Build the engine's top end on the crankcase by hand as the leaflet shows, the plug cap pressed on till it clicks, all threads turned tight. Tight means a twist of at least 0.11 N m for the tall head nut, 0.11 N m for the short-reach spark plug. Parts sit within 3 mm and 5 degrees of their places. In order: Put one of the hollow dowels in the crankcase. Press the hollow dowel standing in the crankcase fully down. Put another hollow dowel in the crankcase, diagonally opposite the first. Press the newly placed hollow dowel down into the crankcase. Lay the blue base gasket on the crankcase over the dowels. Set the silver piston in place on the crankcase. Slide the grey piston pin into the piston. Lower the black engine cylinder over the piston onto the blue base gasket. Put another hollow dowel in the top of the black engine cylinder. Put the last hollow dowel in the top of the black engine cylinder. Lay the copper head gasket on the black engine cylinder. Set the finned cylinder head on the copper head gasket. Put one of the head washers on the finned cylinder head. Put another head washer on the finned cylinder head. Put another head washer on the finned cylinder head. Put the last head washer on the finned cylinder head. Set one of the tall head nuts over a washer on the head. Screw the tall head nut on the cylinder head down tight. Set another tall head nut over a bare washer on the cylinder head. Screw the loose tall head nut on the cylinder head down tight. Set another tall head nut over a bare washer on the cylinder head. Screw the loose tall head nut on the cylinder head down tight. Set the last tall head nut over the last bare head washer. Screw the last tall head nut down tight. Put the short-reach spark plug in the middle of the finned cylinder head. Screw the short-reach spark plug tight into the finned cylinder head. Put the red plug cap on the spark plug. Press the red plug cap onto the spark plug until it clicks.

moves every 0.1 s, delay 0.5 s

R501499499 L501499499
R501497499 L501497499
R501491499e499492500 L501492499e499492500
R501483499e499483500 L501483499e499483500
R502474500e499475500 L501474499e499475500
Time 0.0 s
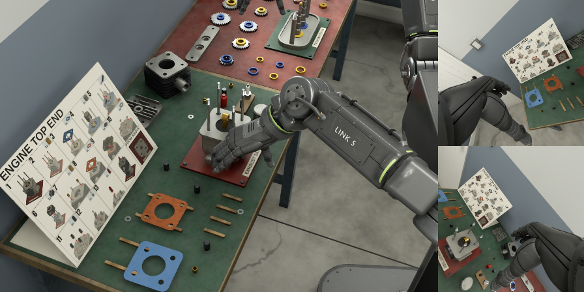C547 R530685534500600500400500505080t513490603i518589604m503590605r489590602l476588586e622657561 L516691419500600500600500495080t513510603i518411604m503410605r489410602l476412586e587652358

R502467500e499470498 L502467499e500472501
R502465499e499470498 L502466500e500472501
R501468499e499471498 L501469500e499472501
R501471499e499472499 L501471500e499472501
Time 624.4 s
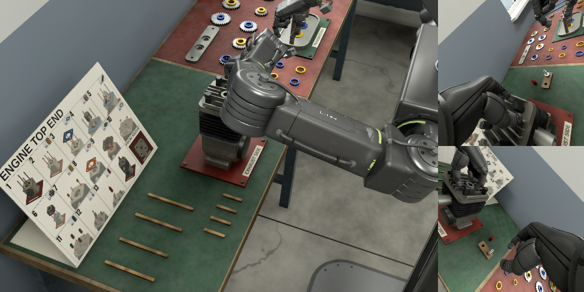C547 R549719557500600499401500511013t513521604i513558605m505536562r492534555l482533550e643673578 L519724514499600499555500417014t513480605i513442606m505464562r492466556l482467549e519658422

R469556510500477501500 L482490430500493499500e509500432
R470555510501478501500 L482494429499493500500e513505432
R474549508501481502500 L482497429499493500500e517509433
R483541504501487502500 L482499429499492500500e520515434
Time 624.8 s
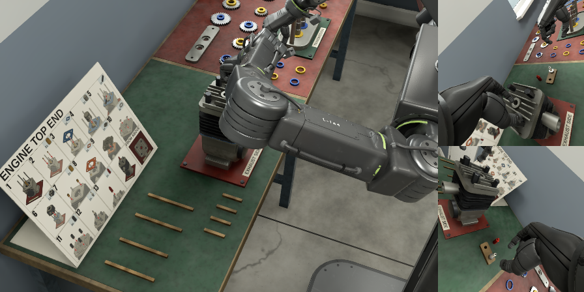C547 R541733560501600500400501490015t513520604i513559605m505537562r492534555l482533550e635674579 L516718501499600500559501419014t513480605i513442606m505464562r492466556l482467550e519654409

R491529502 L483500429500492499500e525518435
R497517500500497501500 L483500429500492499500e529521437
L483500429500493499500
L482501429499493500500
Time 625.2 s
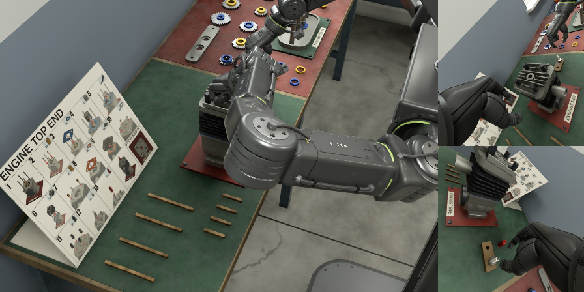C547 R531751564501600499407501464015t512520604i513559605m505537562r492534555l482533550e619679579 L510714479499600500565501424014t513480605i513442606m505464562r492466556l482467550e522653387

L482501430499493500500
L483502433499493500500
L486505443499494500500
L490512460499495500500
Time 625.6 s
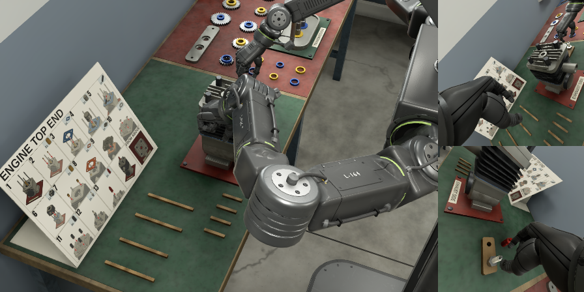C547 R526763565500600500411500454015t512520604i513559605m505537562r492534555l482533550e612686577 L504713457500600501572501430014t513480605i513442606m505464562r492466556l482467550e529658365

L494514476
L498511489
hold
hold
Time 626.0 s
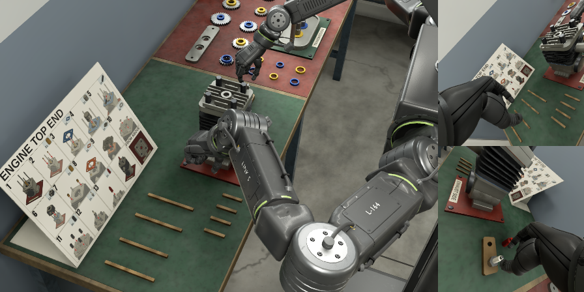C547 R526763565500600500411500453015t512520604i513559605m505537562r492534555l482533550e612686577 L498714434500600501577501436014t513480605i513442606m505464562r492466556l482467550e542669347

L501500499500500500500
hold
L501499500
L501499500
